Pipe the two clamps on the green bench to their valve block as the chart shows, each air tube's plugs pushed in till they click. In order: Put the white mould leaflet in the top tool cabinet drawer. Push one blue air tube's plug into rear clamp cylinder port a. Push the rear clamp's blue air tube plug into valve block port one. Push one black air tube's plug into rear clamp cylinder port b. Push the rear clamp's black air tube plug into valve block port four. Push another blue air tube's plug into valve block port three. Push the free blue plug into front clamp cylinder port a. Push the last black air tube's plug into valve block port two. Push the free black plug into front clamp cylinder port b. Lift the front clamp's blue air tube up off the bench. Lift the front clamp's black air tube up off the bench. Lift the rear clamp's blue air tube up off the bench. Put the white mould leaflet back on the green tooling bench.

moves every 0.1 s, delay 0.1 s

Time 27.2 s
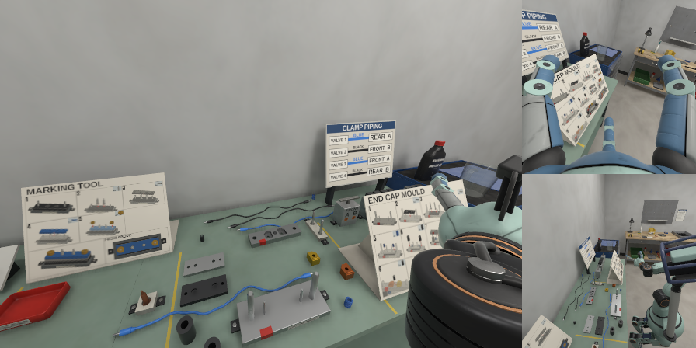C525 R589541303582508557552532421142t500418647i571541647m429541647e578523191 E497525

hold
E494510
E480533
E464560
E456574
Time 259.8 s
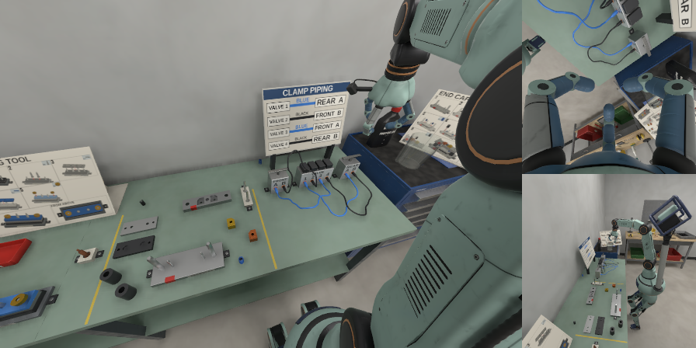C545 R585566367516598513576480561045t500470632i526515633m474515632e552510275 E485545

B493467499
B493469500
B494471500
B494474500
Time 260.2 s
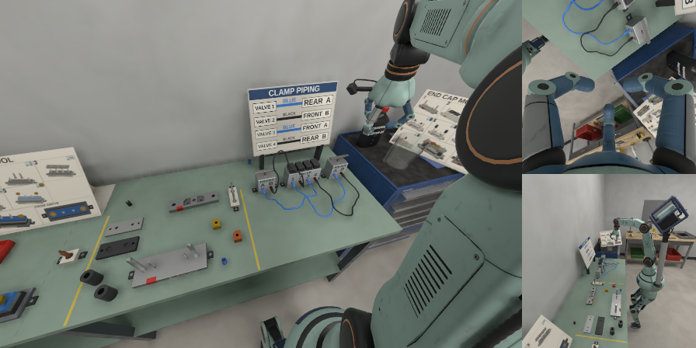C545 R585566367516598513576480561045t500470632i526515633m474515632e554510275 E485545

B495477500
B496480500
B497484500
B497487500
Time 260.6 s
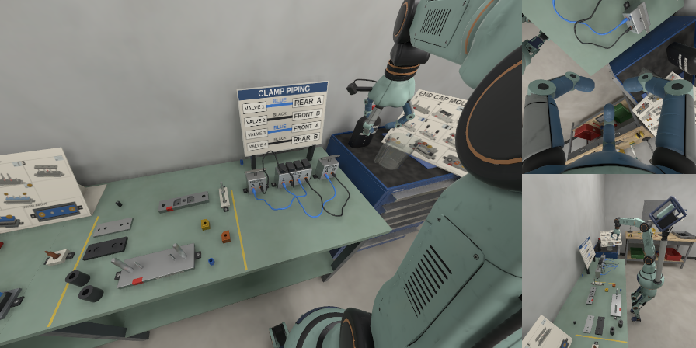C545 R585566367516598513576480561045t500470632i526515633m474515632e552510275 E485545

B497490500
B498494500
hold
B500499500
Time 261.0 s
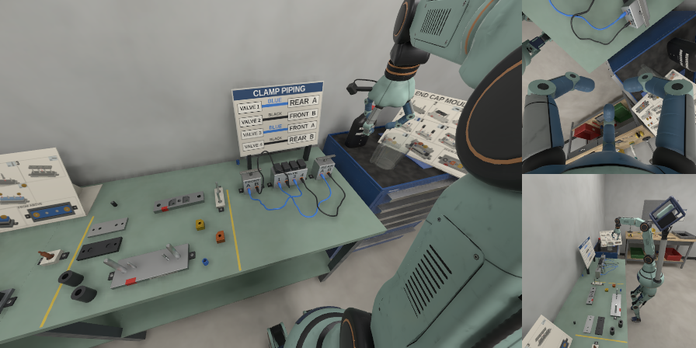C545 R585566367516598513576480561045t500470632i526515633m474515632e552510275 E485545

B500497500
B500495500
R502500500 B500492500
B500490500
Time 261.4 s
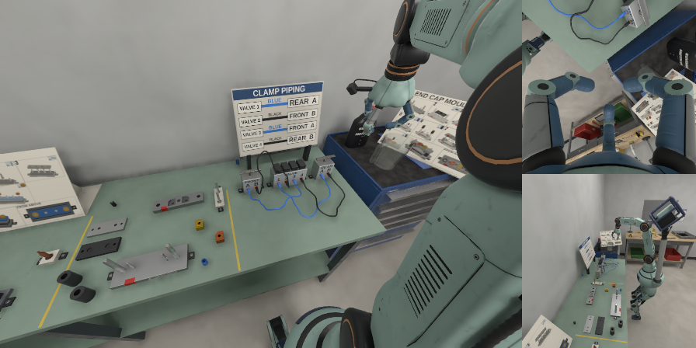C545 R585566367516598513576480561045t500470632i526515633m474515632e553510275 E485545

B500488500
B501486500
B501484500
B500482500
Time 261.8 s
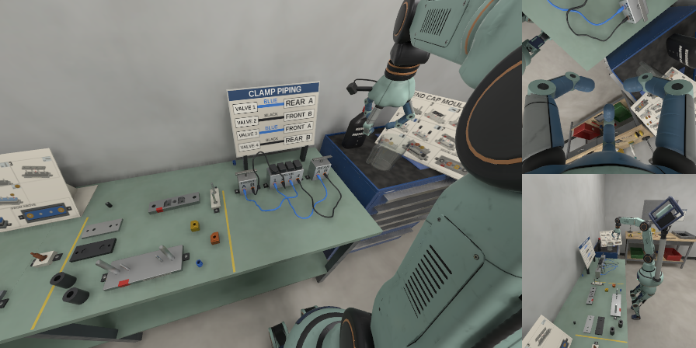C545 R585566367516598513576480561045t500470632i526515633m474515632e554510275 E485545

B500480499
B500478499
B500477500
B500475500
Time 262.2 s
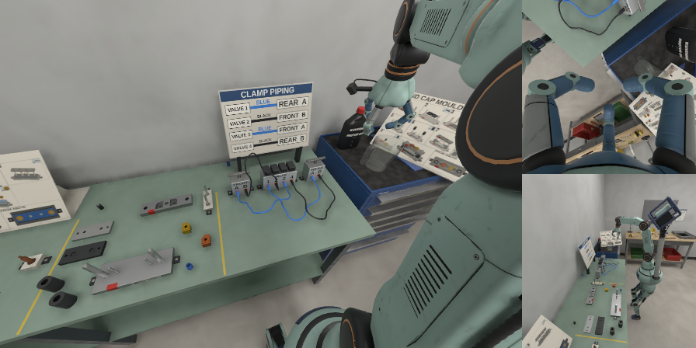C545 R585566367516598513576480561045t500470632i526515633m474515632e554510275 E485545

B500473500
B500471500
B500470500
B500469499
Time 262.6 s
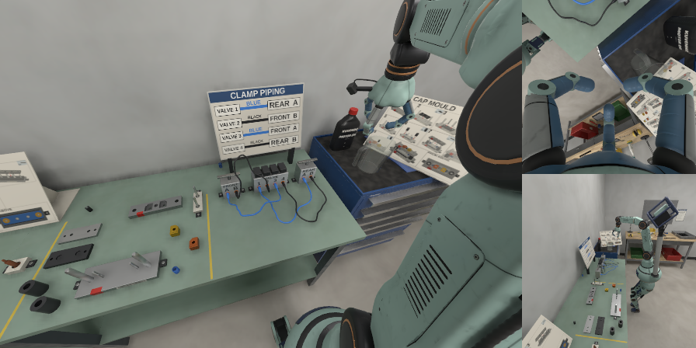C545 R585566367516598513576480561045t500470632i526515633m474515632e553510275 E485545

B501467499
B501465500
B500464500
B500464500
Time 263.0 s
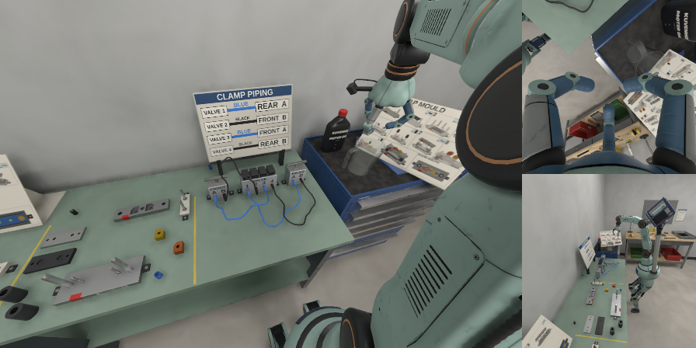C545 R585566367516598513576480561045t500470632i526515633m474515632e555510275 E485545

B500463499
B500461499
B500461500
B501461500
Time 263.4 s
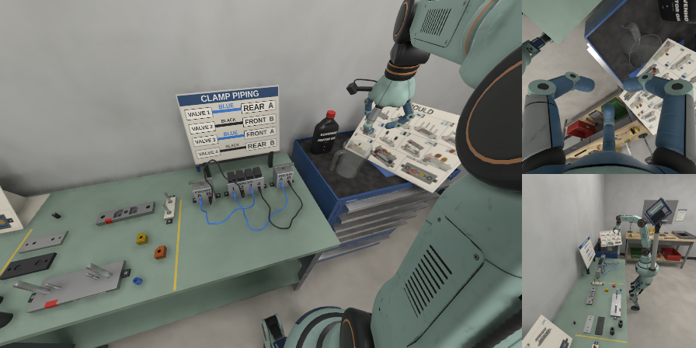C545 R585566367516598513576479561045t500470632i526515633m474515632e553510275 E485545

B501460500
B500460499
B500460499
B500459500
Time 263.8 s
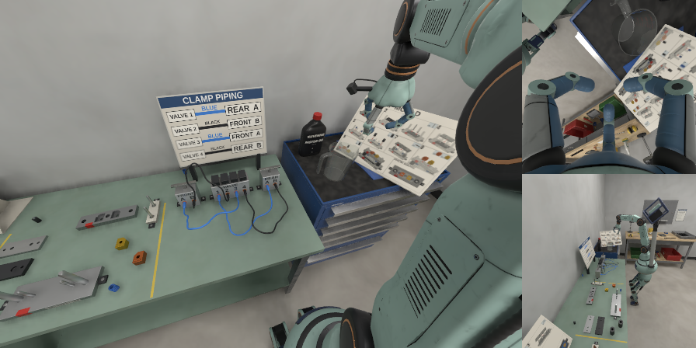C545 R585566367516598513576480561045t500470632i526515633m474515632e554510275 E485545

B500459500
B500460500
B501460499
B501459499
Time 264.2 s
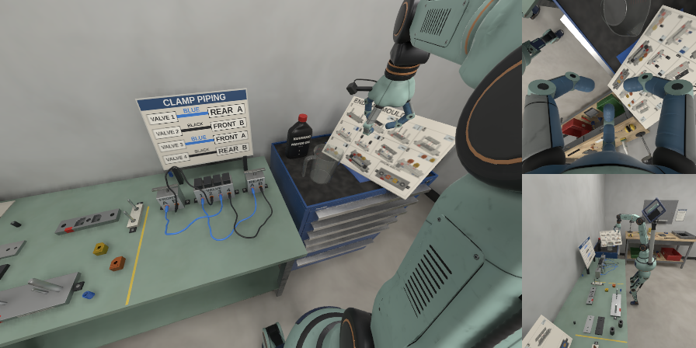C545 R585566367516598513576480561045t500470632i526515633m474515632e552510275 E485545

B500461500
B500461500
B500462500
B500463499
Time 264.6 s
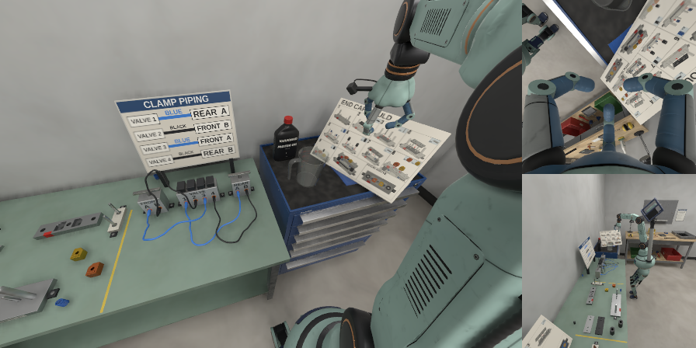C545 R585566367516598513576480561045t500470632i526515633m474515632e552510275 E485545

B500464499
B501464500
B501466500
B500467500
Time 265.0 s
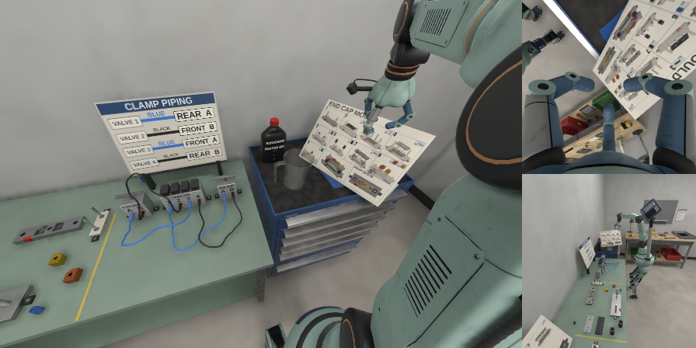C545 R585566367516598513576480561045t500470632i526515633m474515632e554510276 E485545

B500469500
B500470500
B500472499
B500473499
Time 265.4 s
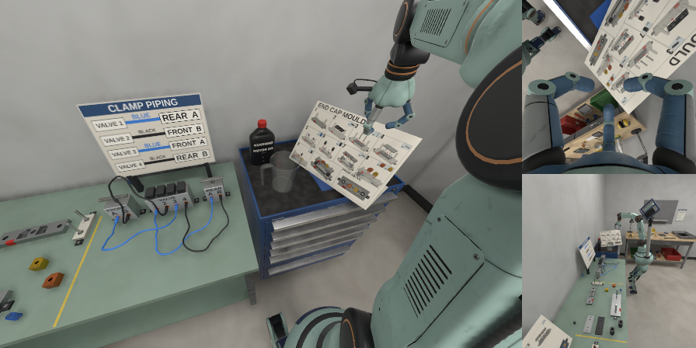C545 R585566367516598513576480561045t500470632i526515633m474515632e554510275 E485545

B500474500
B500476500
B500479500
B500481500
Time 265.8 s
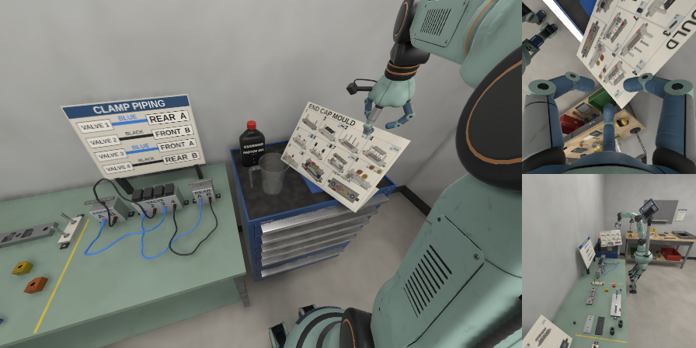C545 R585566367516598513576480561045t500470632i526515633m474515632e552510275 E485545

B501483500
B501485500
B500486500
B500488500
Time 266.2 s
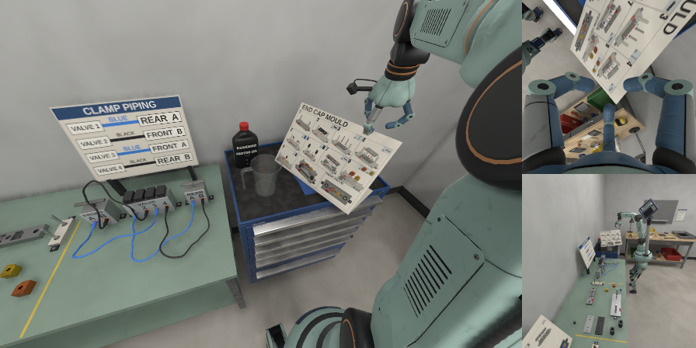C545 R585566367516598513576480561045t500470632i526515633m474515632e553510275 E485545

B500491499
B500493499
B500495500
hold
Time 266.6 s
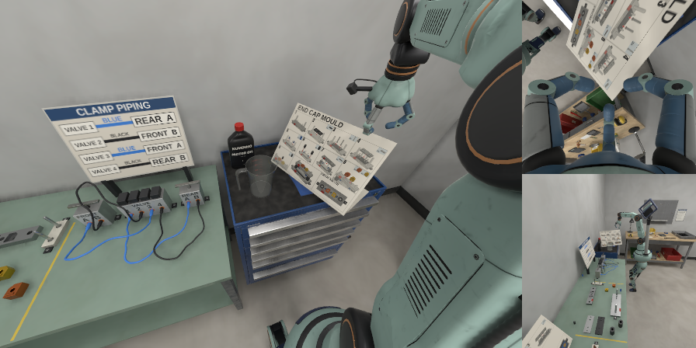C545 R585566367516598513576480561045t500470632i526515633m474515632e553510275 E485545

hold
hold
R479501490501499502500t500499501i499499500
R460503481503497504500t500501500i496498499m503498499
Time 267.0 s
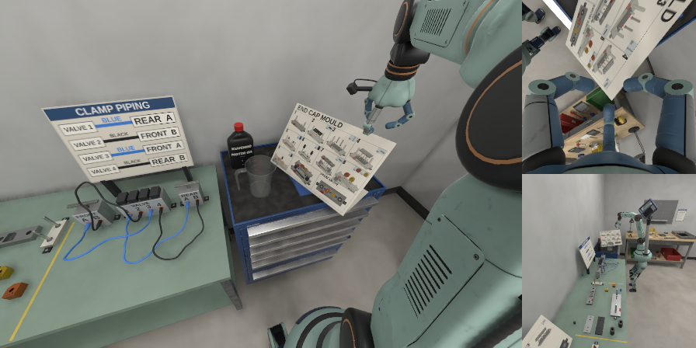C545 R584566367516598513576480561045t500470632i526515633m474515632e552509272 E485545

R450502475504496504500i499500500m500500501
R450502475503496504500t500502499i497498499m504498499
R451503476503496505500t500501500i501500500m499501500
R452504477503497506500
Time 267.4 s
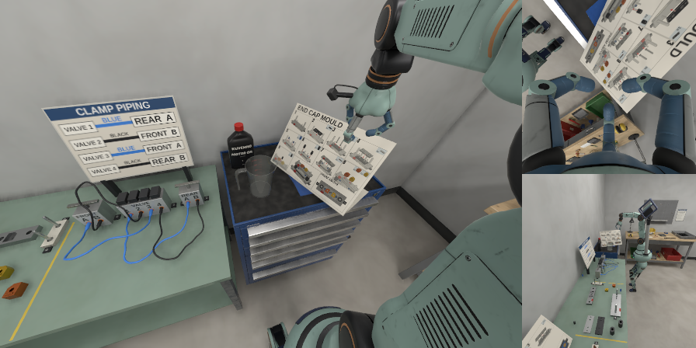C545 R563568357510598519574480565041t500471632i524514632m476514632e548506256 E485545

R451503477503497506500
R451503477503496505500
R451503477502496505500
R451504477502496506500t500501500
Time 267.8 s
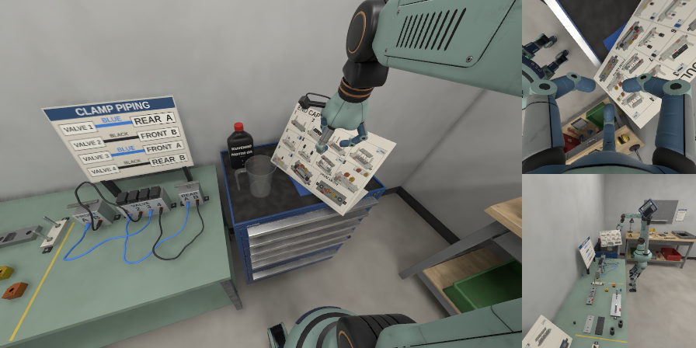C545 R542569347502597524572482567042t500471633i525514632m475515632e549506244 E485545

R452506477502496506500m501499500
R451507478502497505500
R452510479502497504500i499500500
R451513481501497504500
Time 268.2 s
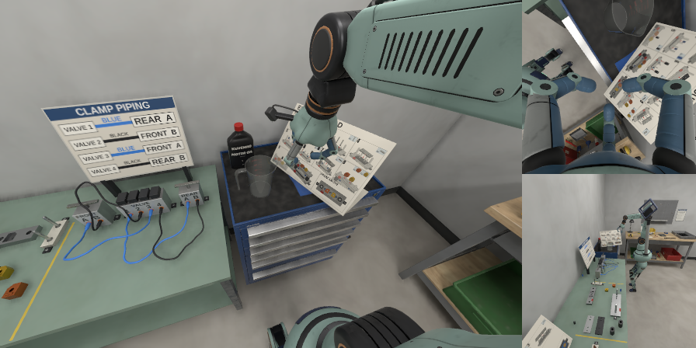C545 R521572337495596528569483570041t500472633i525514632m475514632e555507238 E485545

R452515482500497503500
R452518483500497502500
R452522484500497502500
R452524485499497502500
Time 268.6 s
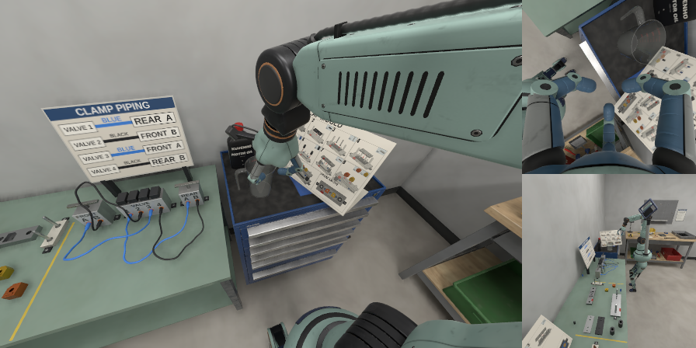C545 R500579329492596529567484572040t500472633i524514632m476514632e558506244 E485545

R453526486
R453527486499498501500
R454527486498498501500
R454527486498498501500
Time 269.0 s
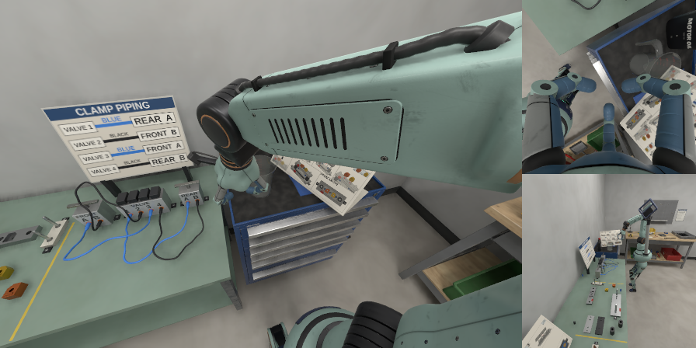C545 R483589323491596528565484574040t500472633i524514632m476514632e553506252 E485545

R453528486499498500500
R452528486499497500500
R453527486
R454527486499498501500
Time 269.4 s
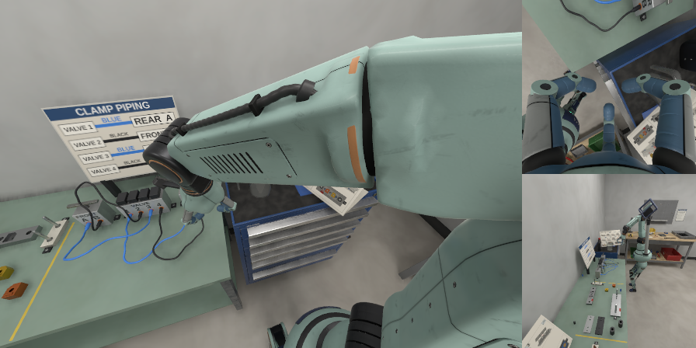C545 R461602316491596526562485577040t500472633i524514632m476514632e536508263 E485545

R454527486498498501500
R453528486498498501500
R453528486499498500500
R454528486499497500500
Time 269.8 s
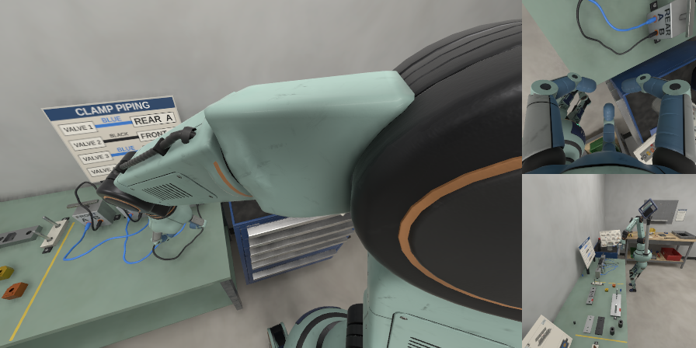C545 R442613310491597524561487578040t500472633i524514632m476514632e518514268 E485545

R455528487
R455528488499498501500
R455530489499498501500t500501500
R455532491499498500500
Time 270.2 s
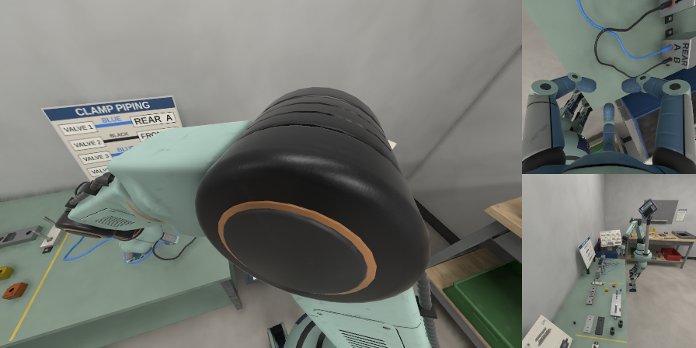C545 R422625304490597522558487581040t500472633i524514632m476514632e500524271 E485545

R457533493499498500500t500503499i497498499m503498499
R458535495498498500500t500502500i498499500m502499500
R460536496498498500500t500502499i497498499m503498499
R463534497499498500500t500499501i501500501m500500501
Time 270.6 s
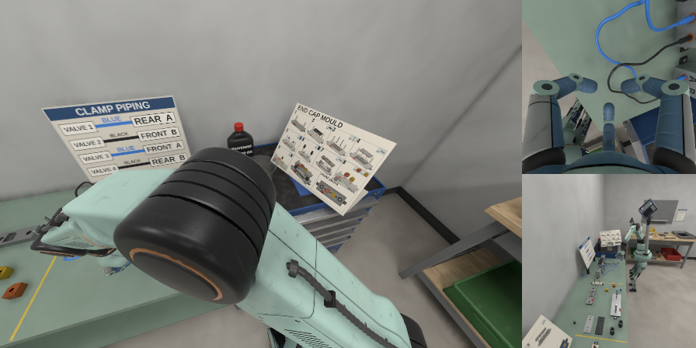C545 R406637301491598520556488582036t500474632i523513632m477513632e487535272 E485545

R477523499t500502499i496498499m504498499
R492511500t500500501i501500501m499500501
R500502501
Rm498501501
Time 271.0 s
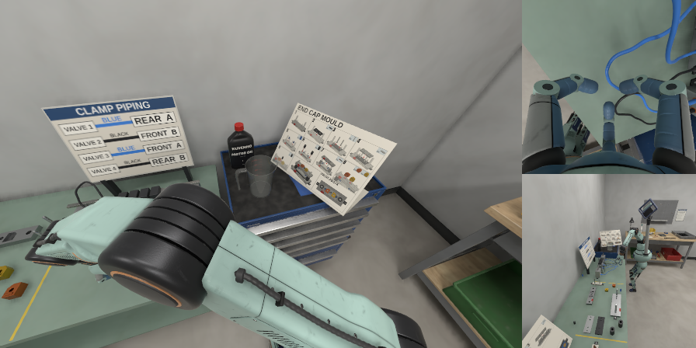C545 R396647300491598519554489583033t500475632i521512632m479512632e478546272 E485545

hold
hold
R499513501499502500500t500502499i498499499m502499499
R499526501497505500500t500505498i494497498m506497498
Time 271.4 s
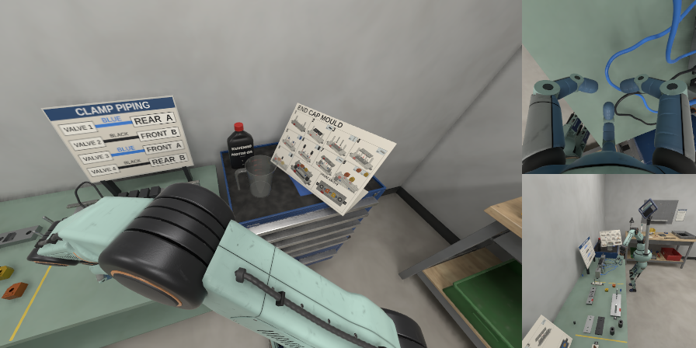C545 R396648300491598519554489583035t500474633i522513633m478513633e478546272 E485545

R498532501497507500500t500502499i498499499m502499499
R498530501498507499500t500504499i495497498m505497498
R499518500t500499500i499500500m501500500
Rt500503499i495497498m505497498
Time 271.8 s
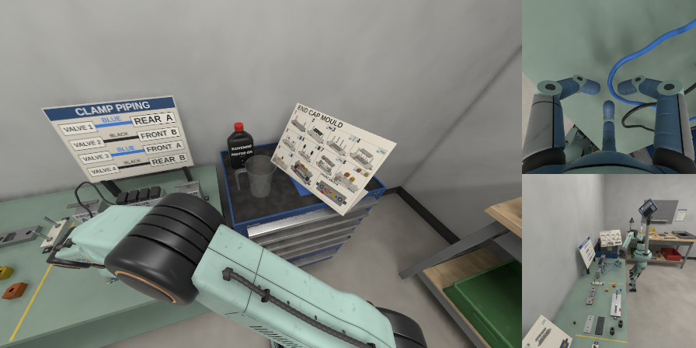C545 R396661300494599516562491578026t500478632i518510631m482510631e473554274 E485545

Rt500500501i499500500m501500500
R500500500t500504499i496497498m504498498
Rt500503501i498499502m502499502
Rt500504501
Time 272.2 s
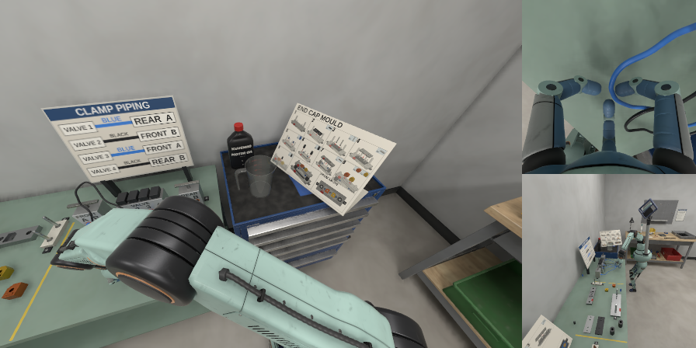C545 R396661300494598516562491578022t500480632i516509630m484509630e472554274 E485545

Rt500503502i498499503m501499503
Rt500504501i497498501m503498501
Rt500504500i496498500m504498500
Rt500505500i495497500m504497500
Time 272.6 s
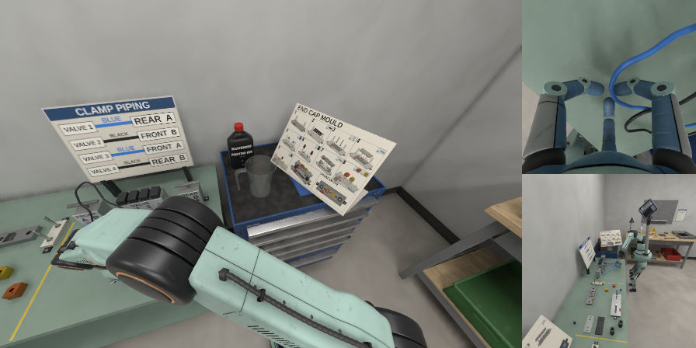C545 R396661300494598516562491578014t500485633i513507633m487507633e472554274 E485545

Rt500505500m504498500
Rt500505500i496498500m504498500
Rt500505500i495497500m505498500
Rt500505500m504497500
